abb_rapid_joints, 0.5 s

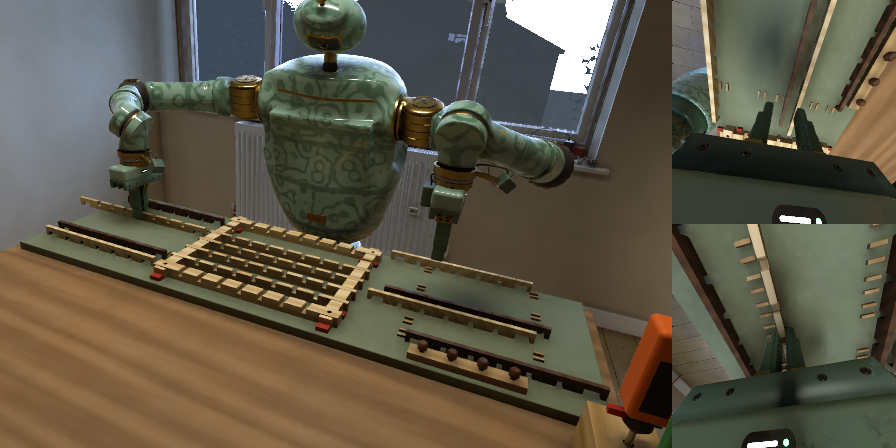R joints 93 74 -84 122 -129 105 -75, 446 -340 812, 0 0 -100, 100 0 0, 7. L joints 87 69 -58 112 140 -135 1, 479 365 905, 0 0 -100, 100 0 0, 30. Torso joints 185. Base. Camera 1196 416 1231, -87 -30 -39, -36 93 8
T_ROB_R: MoveAbsJ [93.2,73.8,-83.7,121.6,-129.2,105.0,-75.3], vmax, fine, tool0;
T_ROB_R: g_MoveTo 7.3;
T_ROB_L: MoveAbsJ [87.3,69.1,-57.6,112.0,139.7,-134.9,1.3], vmax, fine, tool0;
T_ROB_L: g_MoveTo 30.3;
Set_torso [185.3];
Set_base [0.0,0.0,0.0];

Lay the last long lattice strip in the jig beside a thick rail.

T_ROB_R: MoveAbsJ [96.4,73.0,-82.3,122.8,-128.6,109.9,-75.8], vmax, fine, tool0;
T_ROB_R: g_MoveTo 0.3;
T_ROB_L: MoveAbsJ [87.3,69.1,-57.6,112.0,139.7,-134.9,1.2], vmax, fine, tool0;
Set_base [0.0,0.1,0.0];
